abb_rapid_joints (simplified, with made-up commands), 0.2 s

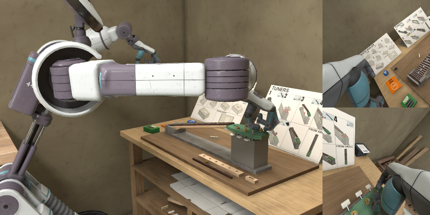R joints 121 45 -98 106 56 -99 113, 768 -240 168, -1 0 -100, 60 -80 0, 2, tips 24 42 133, 27 74 136, 9 55 80. L joints 114 97 -67 121 85 -73 26, 562 517 352, 0 0 -100, -100 0 0, 42, tips 22 -16 147, 21 -101 148, 9 -55 93. Torso joints 425. Base. Camera -19 -1274 566, 33 92 -23, 94 -35 -4
T_ROB_R: MoveAbsJ [120.7,45.2,-97.6,106.1,56.4,-99.1,112.6], v10, fine, tool0;
T_ROB_R: g_MoveTo 2.0;
T_ROB_R: Set_thumb [24.2,42.2,133.1];
T_ROB_R: Set_index [26.7,74.0,135.5];
T_ROB_R: Set_middle [8.9,55.1,80.0];
T_ROB_L: MoveAbsJ [114.3,97.1,-66.5,121.2,84.9,-72.5,26.1], v10, fine, tool0;
T_ROB_L: g_MoveTo 41.6;
T_ROB_L: Set_thumb [21.8,-15.6,146.8];
T_ROB_L: Set_index [21.5,-100.6,148.4];
T_ROB_L: Set_middle [8.9,-54.6,92.8];
Set_torso [425.4];
Set_base [0.0,0.0,0.0];

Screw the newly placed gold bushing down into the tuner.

T_ROB_R: MoveAbsJ [120.8,46.8,-97.7,107.6,54.9,-95.7,107.6], v40, fine, tool0;
T_ROB_R: g_MoveTo 3.5;
T_ROB_R: Set_thumb [23.8,40.6,133.1];
T_ROB_R: Set_index [26.0,75.4,135.5];
T_ROB_R: Set_middle [8.9,55.1,87.0];
T_ROB_L: MoveAbsJ [114.3,97.1,-66.5,121.4,84.9,-72.6,26.2], v10, fine, tool0;
T_ROB_L: Set_thumb [20.9,-16.4,146.6];
T_ROB_L: Set_index [21.4,-100.5,148.4];
T_ROB_L: Set_middle [8.9,-54.6,92.3];
Set_base [0.0,-0.1,0.0];
